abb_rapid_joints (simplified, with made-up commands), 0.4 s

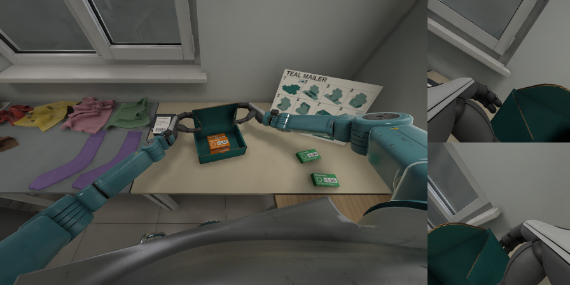R joints 61 48 -98 64 36 36 116, 570 -216 165, 11 96 -25, 99 -11 1, 67, tips 16 2 123, 21 85 125, 4 83 125. L joints 39 20 -61 76 -26 -4 147, 563 -31 166, 17 -95 -26, -98 -17 -1, 71, tips 16 -1 123, 21 -87 125, 4 -85 125. Torso joints 380. Base. Head -13 56. Camera 115 -16 645, 55 -12 -83, -22 -98 0
T_ROB_R: MoveAbsJ [61.4,47.6,-97.9,63.8,35.9,35.6,115.9], v10, fine, tool0;
T_ROB_R: g_MoveTo 66.8;
T_ROB_R: Set_thumb [15.7,2.3,123.1];
T_ROB_R: Set_index [21.2,84.6,125.2];
T_ROB_R: Set_middle [3.8,83.4,125.0];
T_ROB_L: MoveAbsJ [39.1,20.3,-61.2,75.5,-25.7,-4.3,147.2], v10, fine, tool0;
T_ROB_L: g_MoveTo 70.5;
T_ROB_L: Set_thumb [15.6,-0.8,123.1];
T_ROB_L: Set_index [20.7,-87.2,124.9];
T_ROB_L: Set_middle [4.2,-85.3,124.9];
Set_torso [380.1];
Set_base [0.0,0.0,0.0];
Set_head [-12.6,55.6];

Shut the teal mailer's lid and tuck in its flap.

T_ROB_R: MoveAbsJ [62.4,48.7,-100.3,58.2,33.4,41.6,120.5], v100, fine, tool0;
T_ROB_R: g_MoveTo 85.4;
T_ROB_R: Set_thumb [15.1,-3.3,124.2];
T_ROB_R: Set_index [21.2,96.3,125.2];
T_ROB_R: Set_middle [3.8,96.6,125.0];
T_ROB_L: MoveAbsJ [37.9,25.5,-59.9,78.2,-24.1,-1.8,147.0], v100, fine, tool0;
T_ROB_L: g_MoveTo 81.0;
T_ROB_L: Set_thumb [15.0,1.4,124.3];
T_ROB_L: Set_index [20.6,-94.0,125.1];
T_ROB_L: Set_middle [4.3,-94.0,124.6];
